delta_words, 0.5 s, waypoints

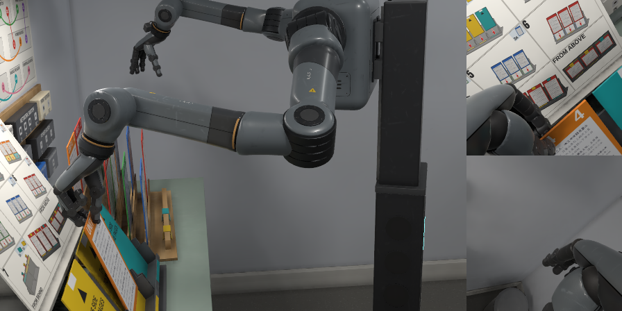R -295 332 2141, 0 100 0, -75 0 66, 96, tips 17 -13 122, 29 106 123, 6 107 125, -18 107 121. L -285 452 1158, 23 97 2, 97 -23 -1, 0, tips 17 -40 123, 24 -54 124, 6 -52 125, -14 -43 56. Base. Camera 689, -1 28 96, 100 4 0

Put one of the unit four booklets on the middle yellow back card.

R right 0 L right 17 down 27 away 3 tipleft 1t505468484i499517492m500516491r500500500 B500500500
